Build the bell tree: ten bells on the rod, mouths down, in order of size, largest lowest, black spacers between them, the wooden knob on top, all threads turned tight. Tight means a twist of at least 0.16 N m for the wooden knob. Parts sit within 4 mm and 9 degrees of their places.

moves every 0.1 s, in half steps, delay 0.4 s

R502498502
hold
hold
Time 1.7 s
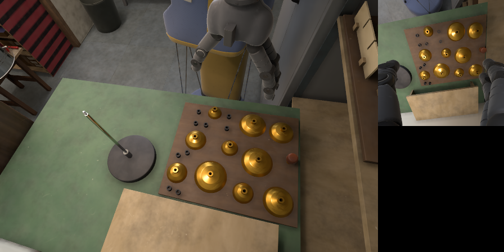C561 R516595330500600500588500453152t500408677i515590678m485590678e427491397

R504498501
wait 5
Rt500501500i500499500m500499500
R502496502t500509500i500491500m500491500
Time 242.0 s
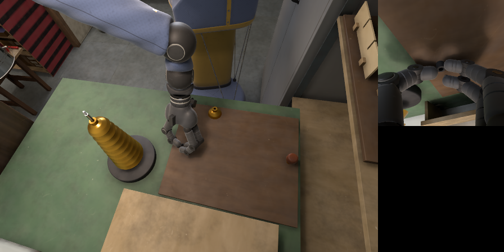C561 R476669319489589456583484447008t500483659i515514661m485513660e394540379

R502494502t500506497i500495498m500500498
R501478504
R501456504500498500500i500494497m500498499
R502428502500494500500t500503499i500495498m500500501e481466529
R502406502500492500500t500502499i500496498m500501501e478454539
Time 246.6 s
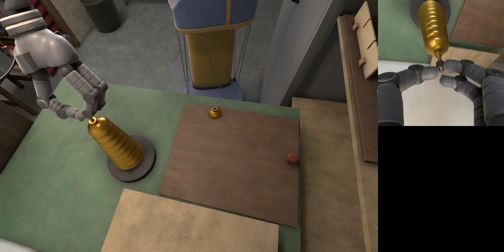C561 R432595310513589457599484497005t500484659i515514661m485509659e351529429

R504508503i500498499e494508501
Rt500499500i500501500m500501500
Rt500498500i500502500m500503500
Rt500496500i500504500m500504500
Rt500495500i500505500m500505500
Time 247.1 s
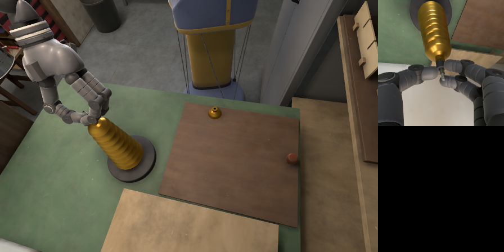C561 R432600310513589457599484497005t500484659i515514661m485509659e350531429

Rt500493500i500508500m500511501
Rm500510501
Rm500508501
Rt500500499i500501499
hold
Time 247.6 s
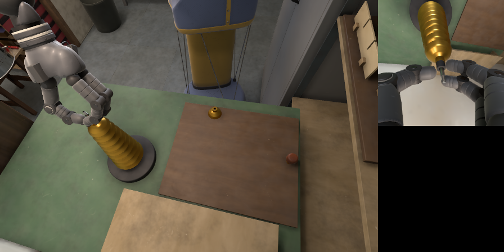C561 R432601310514589457599484497012t500480659i515517661m485512659e350531429

hold
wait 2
R503492531
R507488560
R519494572
R538510571e485508520
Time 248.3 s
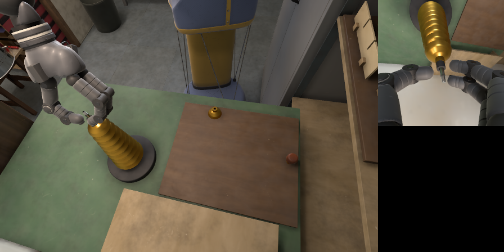C561 R432601310514589457599484497024t500476658i515523660m485523660e350531429

R560532554e502498498
R581548539e516496474
R588556532502498500500e524496461
R588556532e527496458
R586556536e531494454
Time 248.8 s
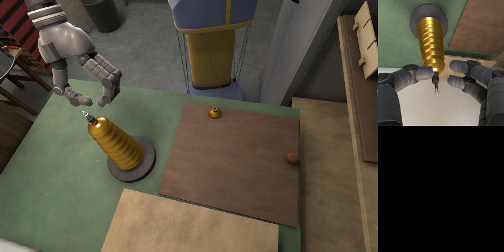C561 R436601324514589456599483497024t500476658i515523660m485523660e346533435

R588554536e536494449
R588554534500498500500e543494444
R588556532e550494441
R586554532e554496440
R586554532e558498436
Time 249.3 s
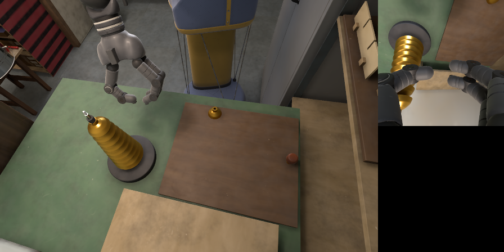C561 R459617333513589457599484497024t500476658i515523660m485523660e355528424

R588556534e567498431
R586556534e573500432
R586558536e579506431
R582558533e579512433
R565560524500498500500e566522439
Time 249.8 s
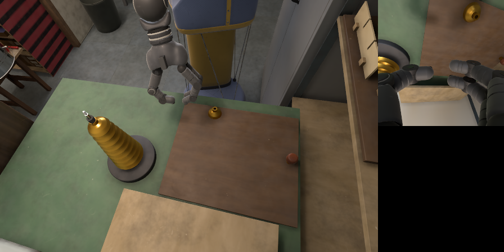C561 R483633342513589457599485498024t500476658i515523660m485523660e373524405

R544560517e546532450
R522556512e522536463
R511548508e508536473
R505526505e498524486
hold
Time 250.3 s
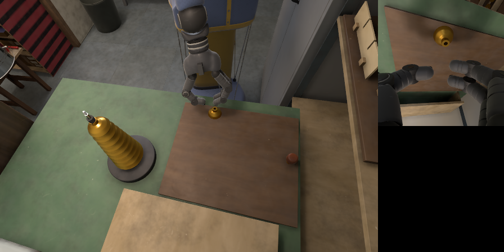C561 R504650349513589457599485498024t500476658i515523660m485523660e397524386

hold
hold
hold
hold
R502504500
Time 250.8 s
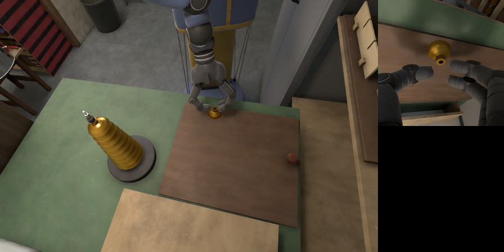C561 R507660351513589457599485499024t500476658i515523660m485523660e403530380

R500508500
R502510500
R502510502
R502510502
R502508502
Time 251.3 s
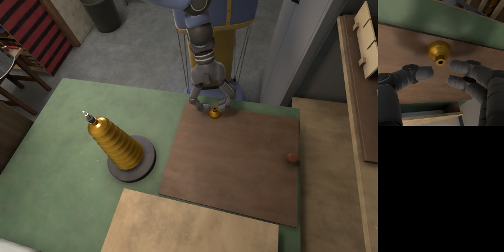C561 R507661351513589457599485499024t500476658i515523660m485523660e403531379

hold
hold
Rt500505501i500496501m500496500
Rm500495500
Rt500505500i500495500m500495500
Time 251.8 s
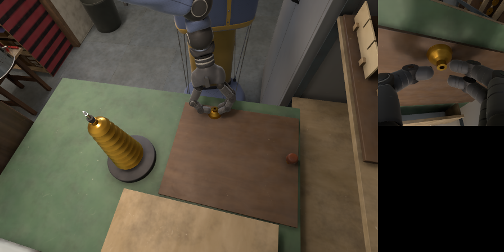C561 R507664350513589457599485499024t500476658i515523660m485523660e403533378

Rt500503500i500494500m500495500
Rt500503500i500494500m500495500
Rt500503500i500494500m500495500
Rt500500499i500499500m500495500
Rt500499499i500500499m500495500
Rm500495500
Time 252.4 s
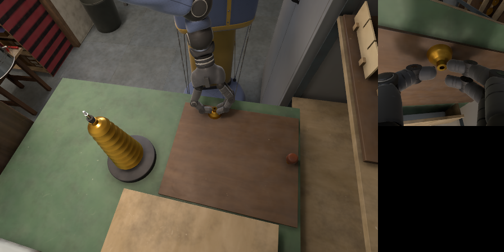C561 R507664350513589457599485499014t500481659i515518660m485517660e403533378

Rt500501500i500498499m500500499
Rt500504498i500495498m500498498
Rt500508497i500492497m500496497
R502494502t500510495i500491496m500494497
R502478502t500509495
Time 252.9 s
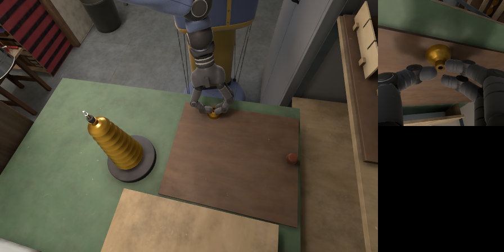C561 R507664350513589457599485499009t500482658i515516661m485510660e403533378

R502458502t500510495i500490496m500496499e483478520
R503432505e477458533
R502408502i500489495e473448544
R496396499500500500500t500510494i500488495m500498500e465450553
R491394495e459454558
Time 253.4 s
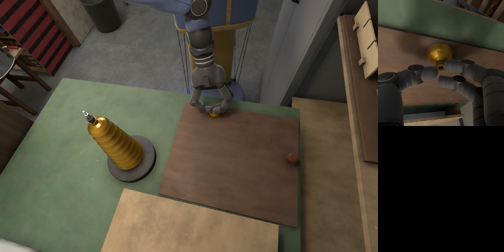C561 R507662350513589457599485499003t500484659i515515660m485505657e402532379

R481396491e452462559
R472400486e446470558
R461404480e440480560
R453412475e439490557
R444418471e437500557
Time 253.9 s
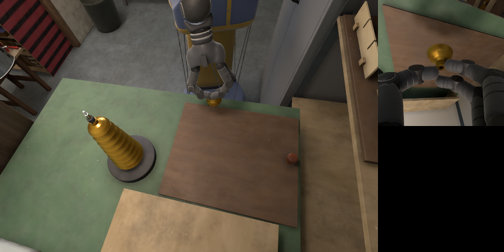C561 R506639350514589456599484499001t500485659i515515661m485502657e396518391

R436426466e437508553
R431434463e438514549
R427442460e443516544
R423448460e447520542
R421450459e451520539
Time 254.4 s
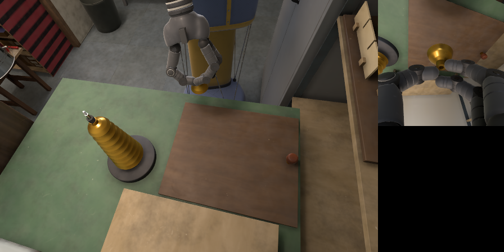C561 R494614343514589457599484499001t500485659i515515661m485501657e381512408

R421448459e456520536
R424446458e463516533
R422448458e467516531
R423450460e472514526
R423450460e476512523
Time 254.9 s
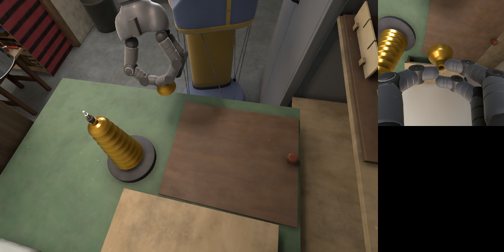C561 R472598332514589457599484499001t500485659i515515661m485501657e366516421

R422454458e479510519
R423472460e479516515
R429488463e480520509
R446500471e483520505
R466508483e488518502
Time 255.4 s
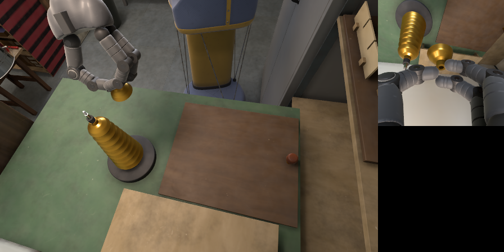C561 R449585320514589457599484499001t500485659i515515661m485501657e358519429

R485506494e492514501
R498498500e494508501
R504496503498500502500
hold
hold
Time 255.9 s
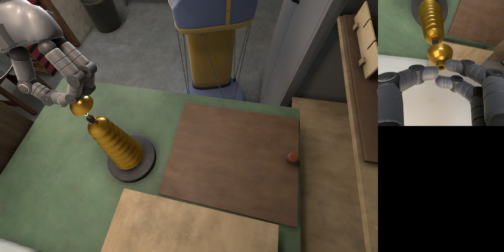C561 R432583310514589457599484499001t500485659i515515661m485501657e354523431

hold
R506498501
R508502499
R506514501
R504524503
R502526502
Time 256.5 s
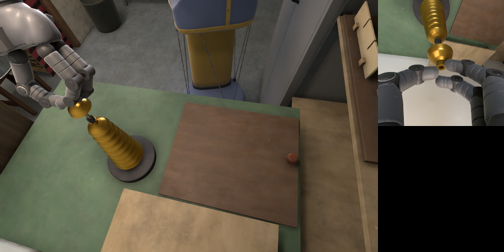C561 R431583310513589456599485499001t500485659i515515661m485501657e353523431

R502522502
R504522503
R504522503e492512499
R504518503
R501512504
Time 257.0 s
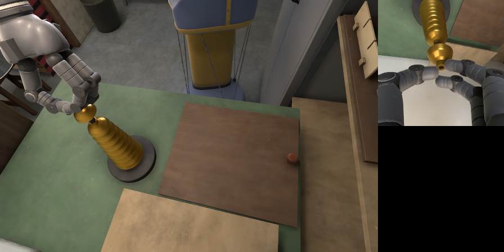C561 R432588309513589456599485499001t500485659i515515661m485501657e353526430

R501506504
hold
hold
R502500502
R501498504
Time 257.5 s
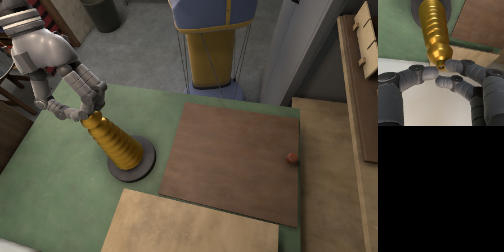C561 R432594309513589456599485499001t500485659i515515661m485501657e351528430

R501496504
R501496504
R501498504
R502500502
hold
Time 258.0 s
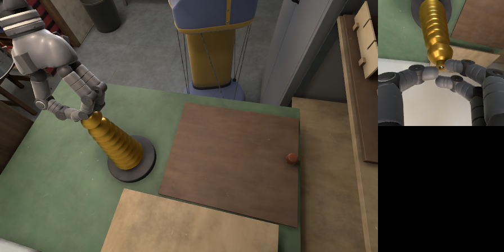C561 R432595309513589457599485499001t500485659i515515661m485501657e351528430

hold
hold
R504508503
R504516503t500507496i500490496
R502512502t500503499i500497499
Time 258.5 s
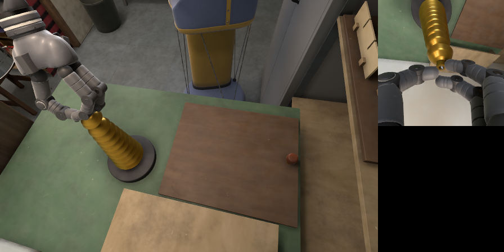C561 R432595309514589456599485499001t500485659i515515661m485501657e351528430

Rt500499500i500501500m500501500
Rt500497500i500502500m500502500
Rt500496500i500503500m500504500
Rt500495500i500504500m500505501
Rt500491500i500510499m500518502
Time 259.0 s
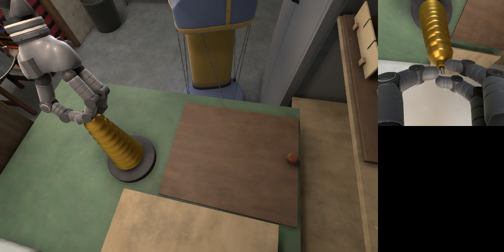C561 R432598309514589456599485499001t500485659i515516661m485501657e350530429

Rt500494499i500508498m500517502
Ri500502499m500514502
hold
Rm500503501
hold
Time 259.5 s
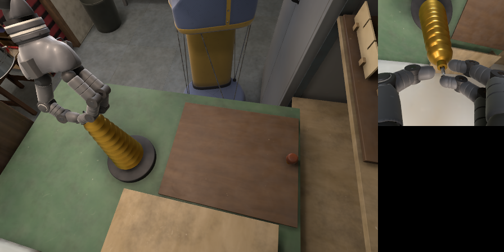C561 R432598309514589456599485499019t500477659i515524661m485513658e350530429

Ri500499500
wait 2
R502480525500496500500
R505462547500490502500e485498530
R512452556499486504500e489488533
R524456552501480506500t500496500i500504500m500505500
R548474530501474508500t500491500i500509500m500509500
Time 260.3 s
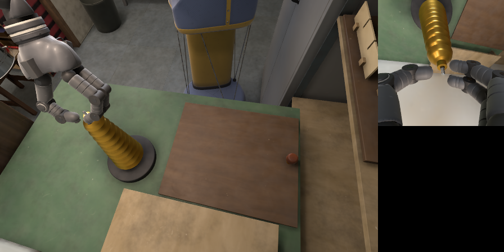C561 R432598309514589456599485499025t500475658i515523660m485523660e350530429

R568492504501468508500t500492500
R580502490501464508500e536478463
R581506488500464510500e540476462
R582510492500464510500e539482457
R580518494499464508500e539488455
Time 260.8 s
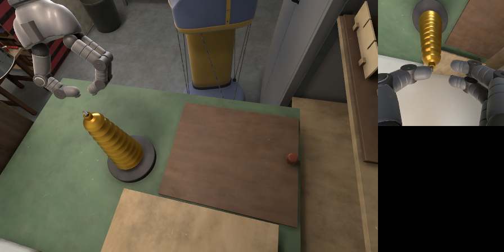C561 R437588321517589458598489515033t500471658i515527660m485527660e350526435

R580530492499462508500e538494453
R578538492499462508500e540498450
R578542490499464508500e542500448
R580542490499464508500e546500448
R580542492499464508500e551502447
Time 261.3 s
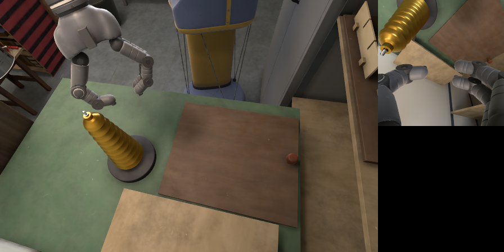C561 R459592318521591466588498548043t500466658i515532660m485532660e362519423

R580542494499464508500e553502445
R578542492499464508500e557502446
R580544492499462508500e563504445
R578544492499464508500e565504447
R578542492499464508500
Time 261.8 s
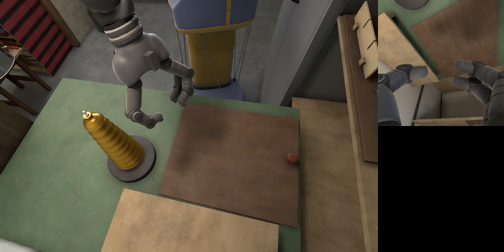C561 R481604315524594474565505576043t500466658i515532660m485532660e377516408

R580542492499464508500
R580544492499464508500
R578542492498464510500e584506454
R580544492498464510500e592504456
R582542490499464508500e592508458
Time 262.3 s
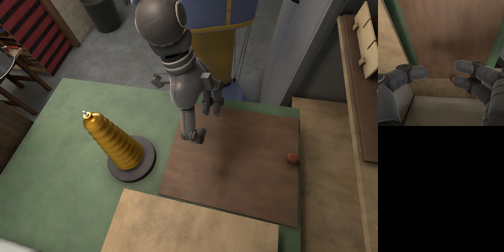C561 R502617312523596482534509593043t500466658i515532660m485532660e396515394

R578542492499464508500
R578544492499464508500
R580542492499464508500
R580544492498464510500
R580544492496464510500e609516476
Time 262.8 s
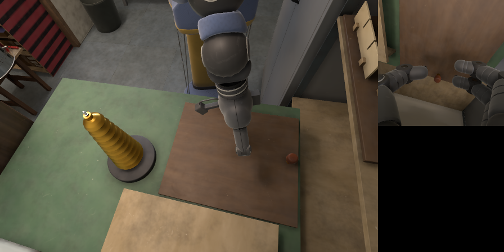C561 R524630309519598490499510599043t500466658i515532660m485532660e421516381

R576548492497468508500e602522479
R572548491499472506500e594530478
R558546491499480504500e578532482
R548542493497484504500e563532483
R541540494498488502500e553534484
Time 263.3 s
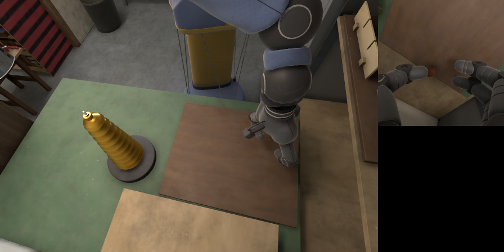C561 R546643306513599496463508593043t500466658i515532660m485532660e449519373

R535532495498492502500
R520520499
hold
hold
hold
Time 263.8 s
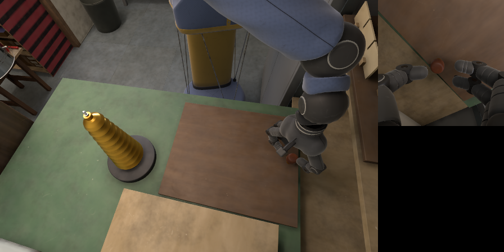C561 R561656303509600498445506584043t500466658i515532660m485532660e470526369

hold
hold
R506504501
R506512501
R506520501
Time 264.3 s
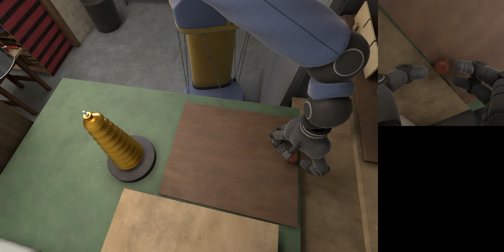C561 R563659303508600498444507583043t500466658i515532660m485532660e473528368

R504524501
R504524501
R502520502
R501512504
R501506504
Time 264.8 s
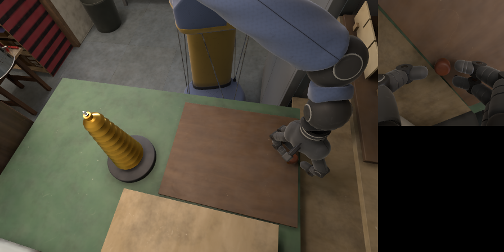C561 R564662302508600498444507583043t500466658i515532660m485532660e474530367

hold
hold
Rt500506500i500496500m500496500
Rt500507500i500495499m500495500
Ri500495500
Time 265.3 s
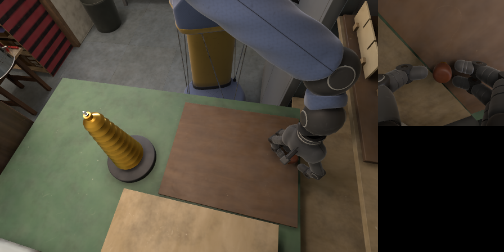C561 R564667302508600498444507583043t500466658i515532660m485532660e474533366

Rt500503500i500495500m500495500
Rt500502500i500495500m500495500
Ri500495500
Rt500503500i500495500m500495500
Rt500503500i500495500m500496500
